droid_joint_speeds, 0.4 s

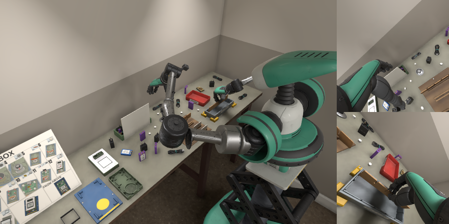R joints 113 59 -121 125 -141 68 -104, 502 -216 69, 9 -22 -97, 100 4 8, 0, tips 15 40 124, 23 53 125, 6 54 125, -10 43 56, -22 41 51. L joints 116 55 -90 102 75 -76 49, 579 209 269, 0 0 -100, -100 0 0, 96, tips 15 12 123, 21 -106 124, 4 -106 125, -13 -107 122, -28 -104 102. Torso joints 222. Base. Camera -204 863 964, 58 -52 -62, -67 -74 0

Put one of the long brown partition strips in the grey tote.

[-0.04, -0.01, -0.02, -0.02, -0.05, -0.02, 0.03, 1.00, 0.000, 0.000, 0.000, 0.000, 0.000, 0.000, 0.000, 0.000, 0.000, 0.000, 0.000, 0.000, 0.000, 0.000, 0.000, 0.00, 0.00, 0.00, 0.00, 0.00, 0.00, 0.00, 0.00, 0.000, 0.000, 0.000, 0.000, 0.000, 0.000, 0.000, 0.000, 0.000, 0.000, 0.000, 0.000, 0.000, 0.000, 0.000, 0.000, 0.000, 0.000, 0.000]
